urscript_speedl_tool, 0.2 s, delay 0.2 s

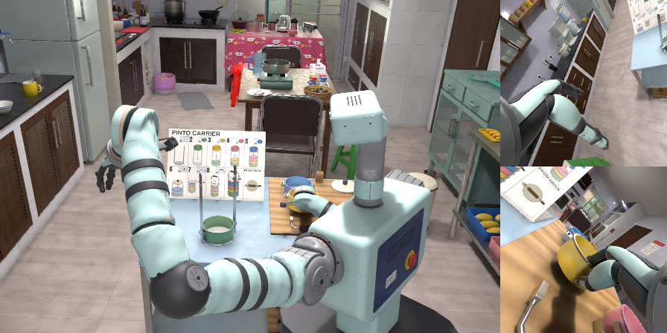R 230 925 1561, 6 94 34, 17 -34 92, 0, tips 12 35 104, 20 46 105, 6 46 105. L -256 468 827, 0 100 0, 74 0 -67, 81, tips 13 10 103, 18 -89 104, 3 -90 105. Base. Camera 988, 1 43 90, 100 -3 0

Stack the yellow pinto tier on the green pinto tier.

speedl(in_tool([0.004, 0.028, -0.079, 0.00, 0.00, 0.00]), a=5) # right
rq_move(253) # right
set_thumb([0.000, 0.000, 0.000]) # right
set_index([0.000, 0.000, 0.000]) # right
set_middle([0.000, 0.000, 0.000]) # right
speedl(in_tool([0.000, 0.000, 0.000, 0.00, 0.00, 0.00]), a=5) # left
rq_move(0) # left
set_thumb([0.000, 0.000, 0.000]) # left
set_index([0.000, 0.000, 0.000]) # left
set_middle([0.000, 0.000, 0.000]) # left
set_base([0.000, 0.000, 0.00])
